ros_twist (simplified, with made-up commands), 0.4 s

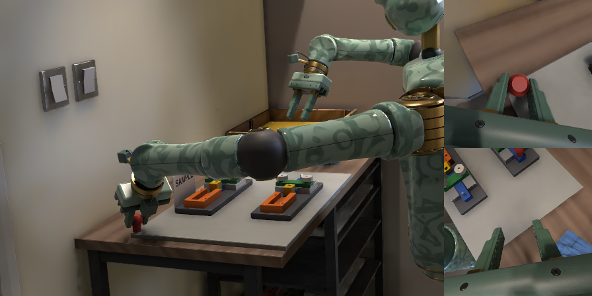R 514 -298 1019, 25 52 -82, 91 -42 1, 42. L 714 273 888, 49 -40 -77, -63 -78 0, 27. Base. Camera -116 1630 1394, 40 -89 -22, -92 -39 -7

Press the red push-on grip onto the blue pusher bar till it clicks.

right_twist: {linear: {x: 0.000, y: 0.000, z: 0.000}, angular: {x: 0.00, y: 0.00, z: 0.00}}
right_gripper: {position: 0.042}
left_twist: {linear: {x: -0.007, y: 0.005, z: 0.035}, angular: {x: 0.00, y: 0.00, z: 0.01}}
left_gripper: {position: 0.018}
cmd_vel: {linear: {x: 0.000, y: 0.000}, angular: {z: 0.000}}
